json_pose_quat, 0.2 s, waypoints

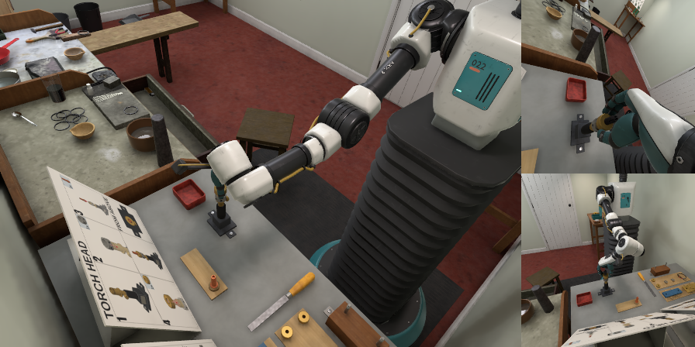R 564 -303 161, 0 0 -100, -51 -86 0, 30, tips 15 24 125, 24 69 125, 6 69 126, -10 40 66, -22 39 60. Base. Camera 888 204 828, -47 -52 -71, -78 63 6
{"arm": {"position": [0.564, -0.303, 0.161], "rotation": [0.000, 0.965, -0.263, 0.000], "gripper": 0.030, "thumb": [0.015, 0.024, 0.125], "index": [0.024, 0.069, 0.125], "middle": [0.006, 0.069, 0.126], "ring": [-0.010, 0.040, 0.066], "little": [-0.022, 0.039, 0.060]}, "base": [0.000, 0.000, 0.000]}

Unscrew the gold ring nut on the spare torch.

{"arm": {"position": [0.565, -0.303, 0.161], "rotation": [0.000, 0.966, -0.259, -0.001], "gripper": 0.014, "thumb": [0.015, 0.029, 0.123], "index": [0.024, 0.067, 0.124], "middle": [0.006, 0.066, 0.124], "little": [-0.021, 0.040, 0.059]}}
